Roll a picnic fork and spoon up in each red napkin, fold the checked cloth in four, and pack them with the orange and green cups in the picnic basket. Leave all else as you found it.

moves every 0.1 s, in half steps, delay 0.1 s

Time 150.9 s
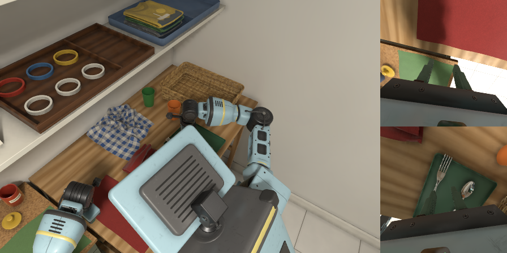C549 R507754454489599509500491600036e589705442 L417746347487599509581516444048e420696265

R532510520495530496497 L481498505495500493500
R534512519495528496500 L482498504495500493500
R532512520495528496500 L483498505497500495500
R531514519495528496500 L483498505497500495500
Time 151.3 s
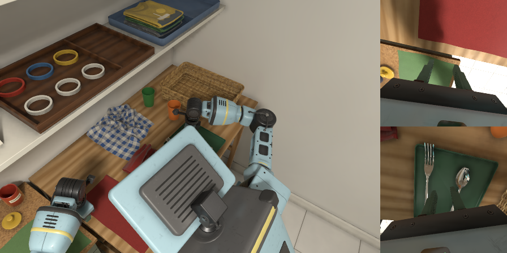C549 R515756458494600506522495597032e593706441 L413745348492600505582510444048e420697268

R529514515495526496500 L482500504497500495500e503496512
R529514515495524496500 L482500504497500495500
R526514515495524496497 L485498503497500495500
R525512514497522498500 L488498503497500495500
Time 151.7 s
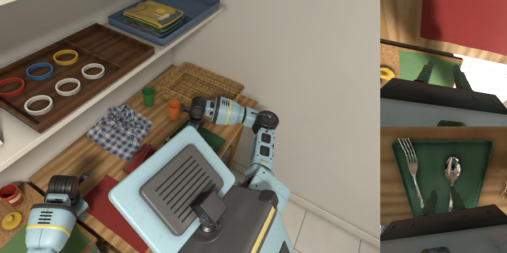C549 R521759462498600503541498591032e596708440 L410745348496600503582505443048e421697271

R523512513497520498500 L486500502
R521510512497518498500 L486500502497500498500
R518510509497516498500 L489500501497500498500
R511506506498510499500
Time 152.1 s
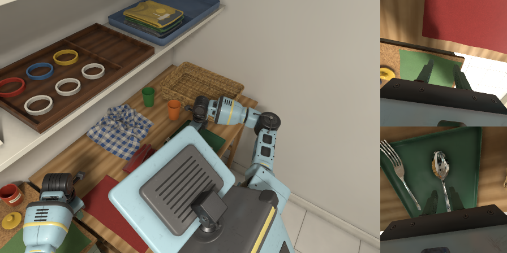C549 R526762465500600501554500584029e599710439 L407745349499600500582501443048e421698274

L497500500
hold
hold
R498506499e500490500
R498512499
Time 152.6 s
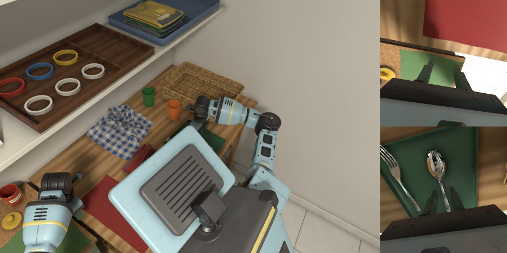C549 R527762465500600500557500582029e599710439 L406745349499600500582501443048e421698274

R498516499
R500522497500498500500
R500520497
R500518497
